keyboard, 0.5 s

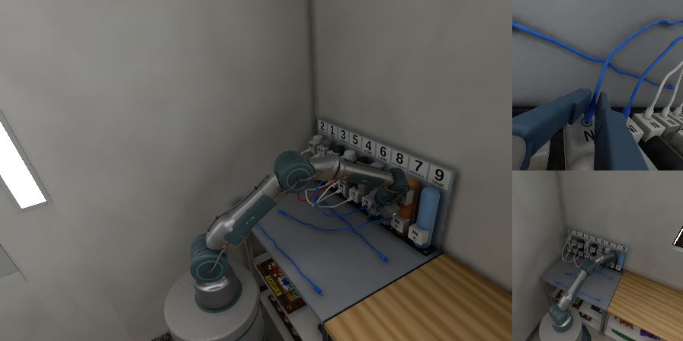R 369 799 953, -14 91 39, -39 -41 82, 12. Base. Camera 867, -6 48 88, 99 13 0

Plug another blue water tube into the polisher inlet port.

> a1 s1 z15
